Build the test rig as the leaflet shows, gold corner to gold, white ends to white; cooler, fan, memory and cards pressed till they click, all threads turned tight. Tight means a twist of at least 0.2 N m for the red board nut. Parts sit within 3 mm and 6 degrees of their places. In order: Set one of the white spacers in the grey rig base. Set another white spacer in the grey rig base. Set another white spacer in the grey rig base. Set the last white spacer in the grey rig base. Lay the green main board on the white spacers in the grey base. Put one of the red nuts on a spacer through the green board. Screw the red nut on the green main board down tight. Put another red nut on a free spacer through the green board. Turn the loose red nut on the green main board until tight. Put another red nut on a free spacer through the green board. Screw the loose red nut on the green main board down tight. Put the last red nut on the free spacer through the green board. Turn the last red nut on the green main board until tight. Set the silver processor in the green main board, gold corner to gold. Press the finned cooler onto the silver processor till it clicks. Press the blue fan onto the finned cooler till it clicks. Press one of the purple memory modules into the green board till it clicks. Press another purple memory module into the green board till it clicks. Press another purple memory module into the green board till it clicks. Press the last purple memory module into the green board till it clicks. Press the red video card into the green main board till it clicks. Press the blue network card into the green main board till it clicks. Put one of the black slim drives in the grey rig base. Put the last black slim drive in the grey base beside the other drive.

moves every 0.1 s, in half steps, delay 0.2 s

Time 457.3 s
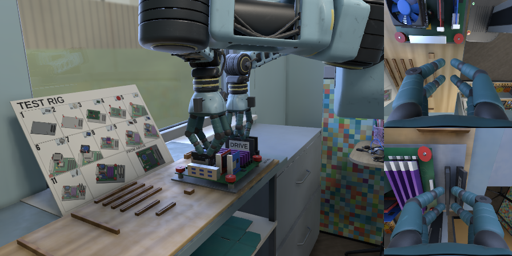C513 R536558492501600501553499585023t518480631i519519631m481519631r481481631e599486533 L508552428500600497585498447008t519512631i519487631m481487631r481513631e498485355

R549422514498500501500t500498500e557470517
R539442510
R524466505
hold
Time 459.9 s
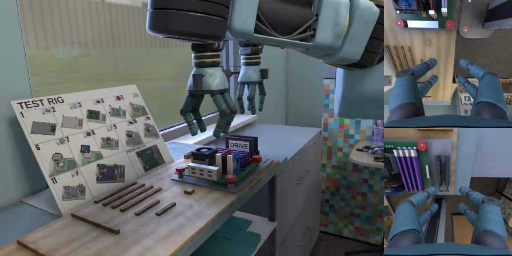C513 R545541495500600500553500585039t518472631i519528631m481528631r481472631e610479536 L509538417500600497585498447039t519528631i519472631m481472631r481527631e503483343

hold
hold
hold
hold
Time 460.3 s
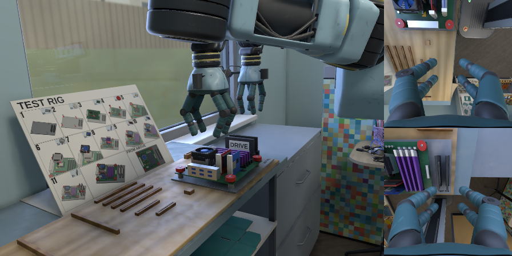C513 R545541495500600500553500585039t519472631i519528631m481528631r481472631e610479536 L509538417500600497585498447039t519528631i519472631m481472631r481527631e503483343

done
